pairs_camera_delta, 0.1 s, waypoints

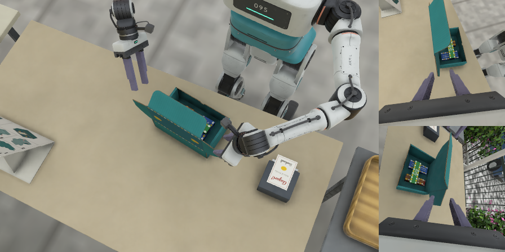R -175 -149 1371, 14 87 47, -51 47 -72, 50. L 110 65 1295, -26 8 96, 56 -80 22, 50. Base. Camera 2275, -7 -35 -94

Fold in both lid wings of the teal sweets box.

R: position x=-26 y=+7 z=+5 rotation rx=+20.4 ry=+11.6 rz=-5.9 | L: position x=+1 y=+1 z=+1 rotation rx=-0.6 ry=+0.0 rz=-0.6 | base forward=+0 left=+0 turn_left=+0.0
